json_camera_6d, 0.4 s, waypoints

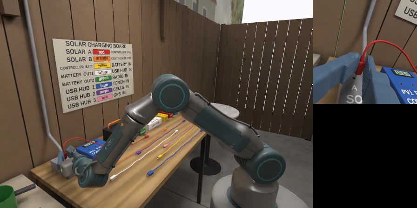R -388 213 772, -71 -11 69, 70 -22 68, 11. Base. Camera 513, 0 -96 -27
{"arm": {"position": [-0.388, 0.213, 0.772], "rotation": [-0.076, -0.969, -0.236, 0.697, -0.220, 0.682], "gripper": 0.011}, "base": [0.000, 0.000, 0.000]}

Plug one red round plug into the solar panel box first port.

{"arm": {"position": [-0.397, 0.216, 0.780], "rotation": [-0.058, -0.971, -0.232, 0.706, -0.205, 0.678], "gripper": 0.000}, "base": [0.000, 0.000, 0.000]}
